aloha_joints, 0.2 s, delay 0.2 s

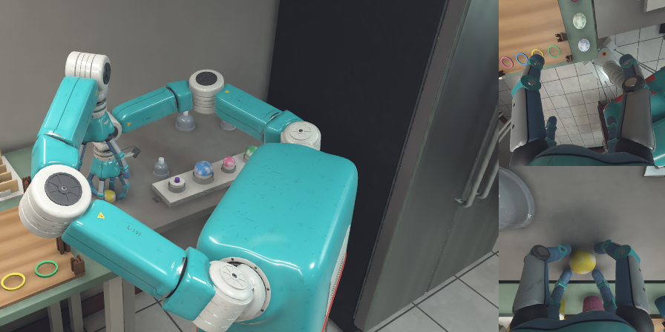R joints 91 43 -85 81 -83 80 133, 535 -163 16, 0 0 -100, -21 98 0, 48, tips 0 -30 123, 32 0 123, 0 32 123, -32 0 123. L joints 118 42 -66 85 -62 107 -15, 412 76 301, 0 0 -100, 0 -100 0, 126, tips 0 73 123, 73 0 123, 0 -73 123, -73 0 123. Torso joints 359. Base. Camera -163 941 1023, 22 -79 -57, -94 -33 10
[2.052, 0.732, -1.160, 1.486, -1.077, 1.866, -0.255, 1.00, 0.000, 0.073, 0.123, 0.073, 0.000, 0.123, 0.000, -0.073, 0.123, -0.073, 0.000, 0.123, 1.593, 0.756, -1.478, 1.416, -1.444, 1.394, 2.322, 0.38, 0.000, -0.030, 0.123, 0.032, 0.000, 0.123, 0.000, 0.032, 0.123, -0.032, 0.000, 0.123, 0.359, 0.000, 0.000, 0.000]

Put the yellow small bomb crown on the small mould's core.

[2.052, 0.732, -1.160, 1.486, -1.077, 1.866, -0.255, 1.00, 0.000, 0.073, 0.123, 0.073, 0.000, 0.123, 0.000, -0.073, 0.123, -0.073, 0.000, 0.123, 1.591, 0.755, -1.479, 1.415, -1.446, 1.391, 2.321, 0.26, 0.000, -0.020, 0.123, 0.024, 0.000, 0.123, 0.000, 0.024, 0.123, -0.024, 0.000, 0.123, 0.359, 0.000, 0.000, 0.000]
